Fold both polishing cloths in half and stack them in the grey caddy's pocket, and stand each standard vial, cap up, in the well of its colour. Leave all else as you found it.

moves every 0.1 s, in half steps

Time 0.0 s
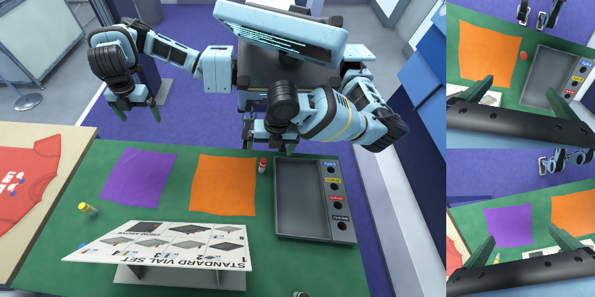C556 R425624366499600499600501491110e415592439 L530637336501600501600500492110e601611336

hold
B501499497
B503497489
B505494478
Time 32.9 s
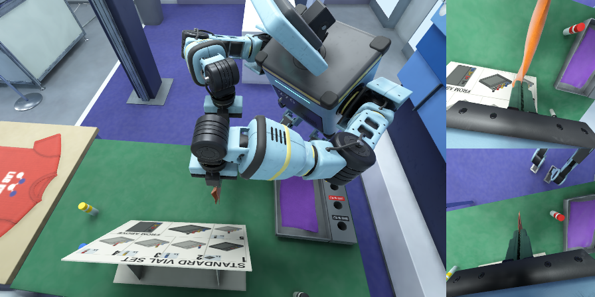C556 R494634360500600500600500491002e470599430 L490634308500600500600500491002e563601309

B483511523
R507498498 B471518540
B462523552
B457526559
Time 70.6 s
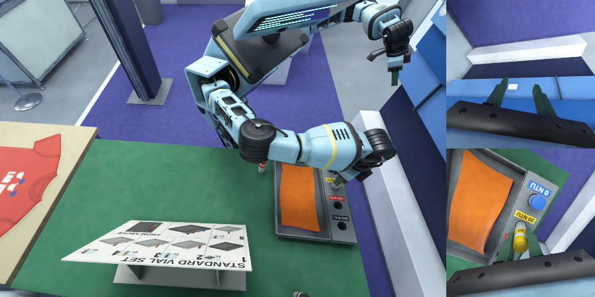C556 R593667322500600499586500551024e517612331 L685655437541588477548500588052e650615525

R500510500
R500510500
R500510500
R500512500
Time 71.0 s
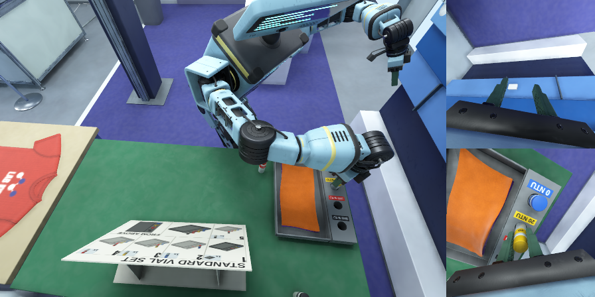C556 R594669322500600499586500551024e517613330 L685655437541588477548500588052e650615525

R500512500
R500512500
R500510500
R500510500
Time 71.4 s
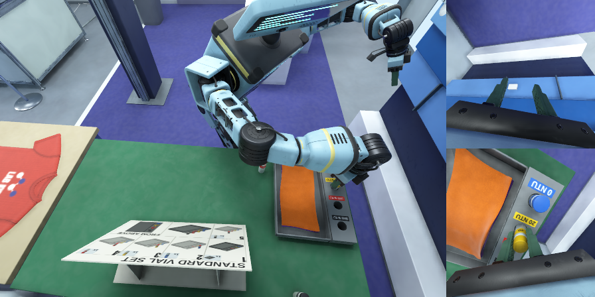C556 R594672322500600499586500551024e517614330 L685655437541588477548500588052e650615525

R500510500
R500512500
R500512500
R500510500e501500499
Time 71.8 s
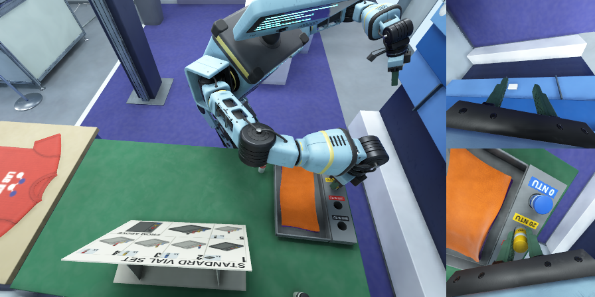C556 R594674322500600499586500551024e517616330 L685655437541588477548500588052e650615525

Re500498500
hold
hold
R500502500503500500528
hold
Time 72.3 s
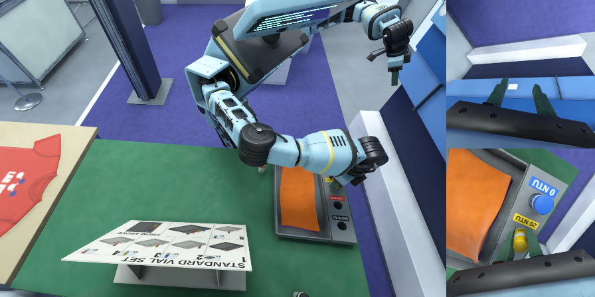C556 R594675322500600500586500551031e517615330 L685655437541588477548500588052e650615525

R500500500500500500500
hold
hold
hold
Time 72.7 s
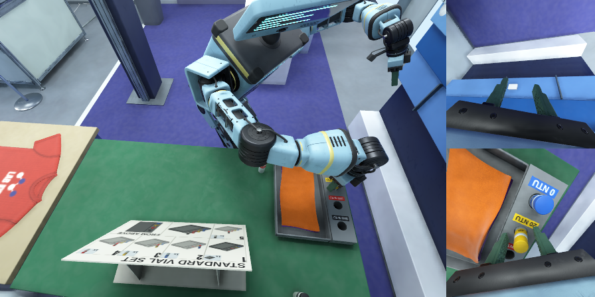C556 R594675322500600500586500551052e517615330 L685655437541588477548500588052e650615525

R500488500
R500472500
R497452503
R493438510e492468503
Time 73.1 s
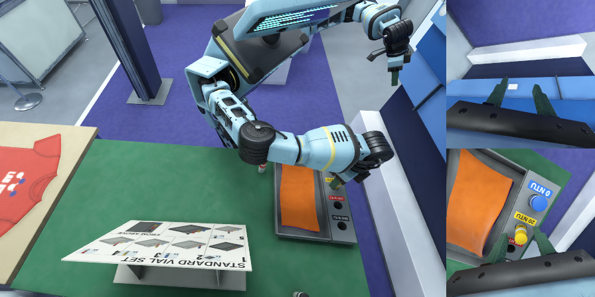C556 R593667323500600500586500551052e517613330 L685655437541588477548500588052e650615525

R477442528500498500500e477464498
R464454548500494500500e460468493
R450466563500492500500e457474490
R442476574501492501500e452478491
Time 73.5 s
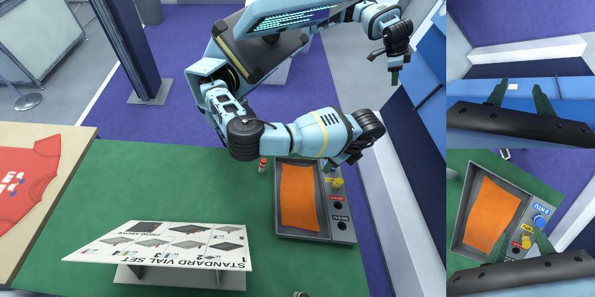C556 R584657334500600500584500555052e509606329 L685655437541588477548500588052e650615525

R439478580501492501500
R439480580500492500500
R439478580500492500500
R438480582501492501500
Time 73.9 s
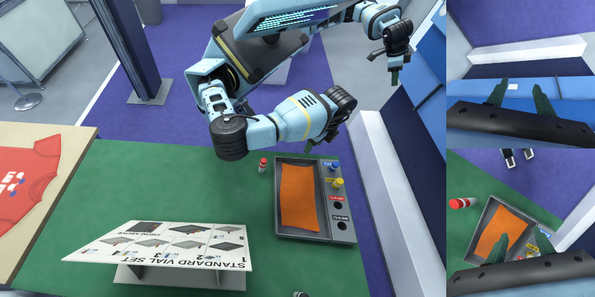C556 R571653352501600499580500560052e500602328 L685655437541588477548500588052e650615525

R438480582501492501500e473480502
R441480579501492501500e479478505
R450482566501488501500e486480506
R461488551501482501500
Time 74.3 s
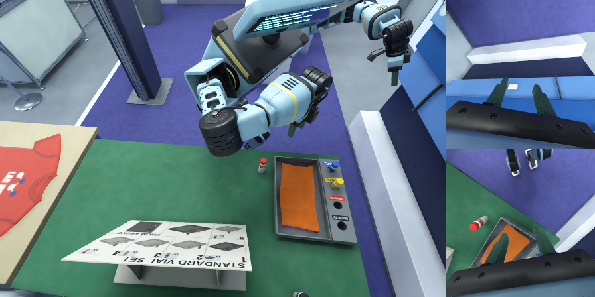C556 R560649368501600499575500566052e494598328 L685655437541588477548500588052e650615525

R477492531501474501500
R491496513501470501500
R499500504501466501500
R499502501501466501500
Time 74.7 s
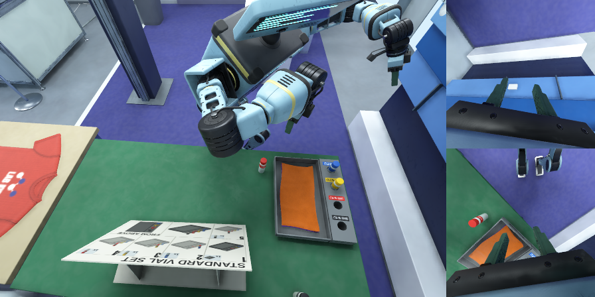C556 R557648371500600500557500582052e494598328 L685655437541588477548500588052e650615525

R493504493500468500500
R482508484500470500500
R465518467500476500500
R446526453500482500500e423528489
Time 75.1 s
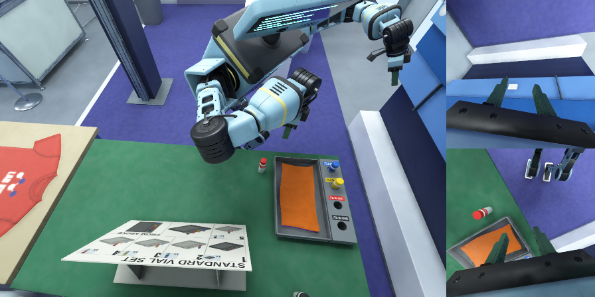C556 R552651366500600500539500592052e489603326 L685655437541588477548500588052e650615525

R434532442500484500500
R430534440500486500500
R431534439500488500500
R437530444500488500500
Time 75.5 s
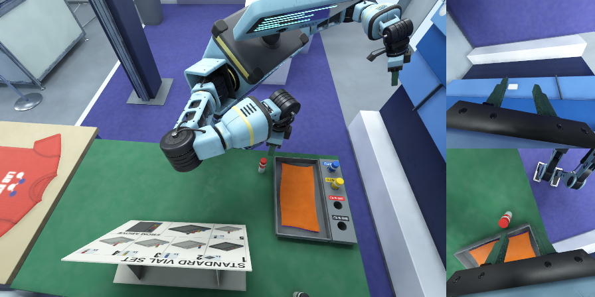C556 R536659353501600500529500596052e467612326 L685655437541588477548500588052e650615525

R452522458500492503500
R469514474499496501500
R487508488500498500500
hold
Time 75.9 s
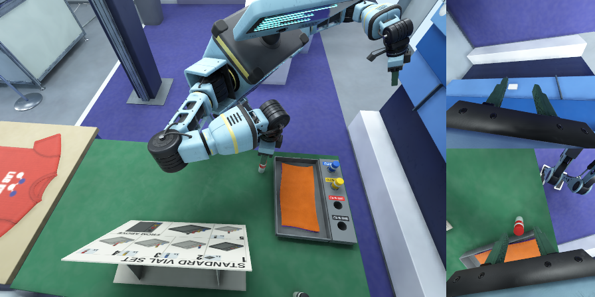C556 R530661348500600500526500597052e457617328 L685655437541588477548500588052e650615525

hold
hold
hold
R500508500
R500518497
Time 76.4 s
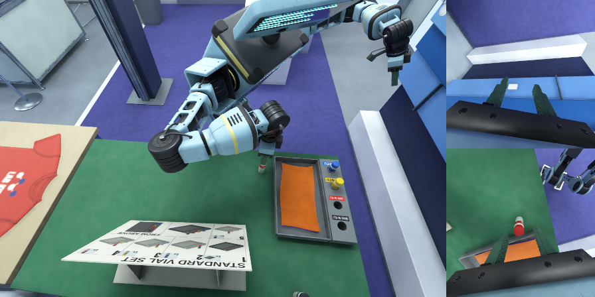C556 R530663348500600500526500597052e457617328 L685655437541588477548500588052e650615525

R500530497
R500540497e499506501
R500546497
R501544496499498499500
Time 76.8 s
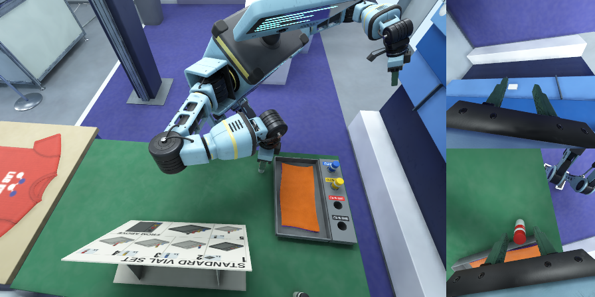C556 R531672347500600500526500597052e456619328 L685655437541588477548500588052e650615525

R501536499
R500522500
R500510500
hold
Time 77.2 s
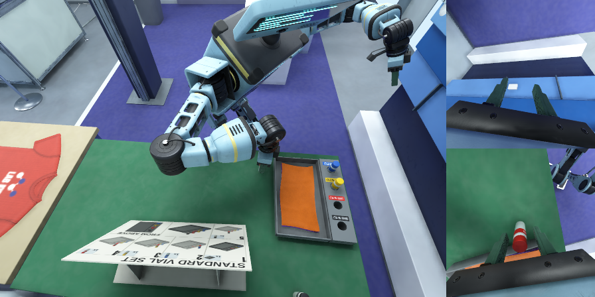C556 R531676347500600500525500597052e456621328 L685655437541588477548500588052e650615525

hold
R500500500500500500465
hold
hold
hold
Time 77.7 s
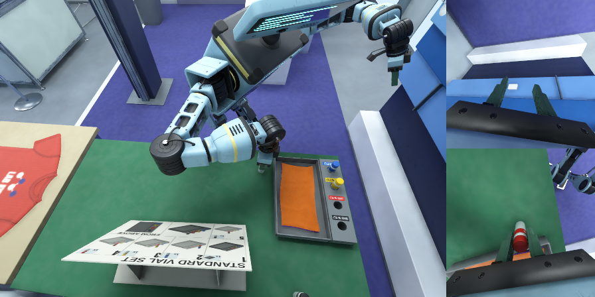C556 R531676347500600499525500597024e456621328 L685655437541588477548500588052e650615525

hold
hold
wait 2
R500488500
R501472499
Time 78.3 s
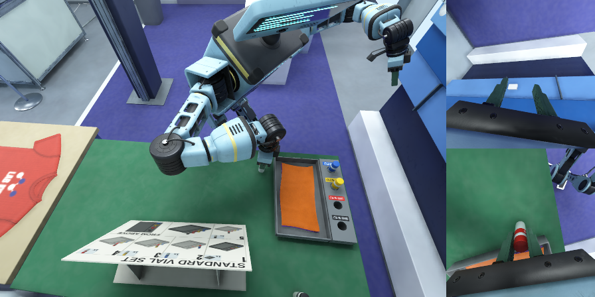C556 R531674347500600500525500597024e456621328 L685655437541588477548500588052e650615525

R505454494500502500500
R514444491499506501500
R535452477499514501500
R557466462501520501500e555474488
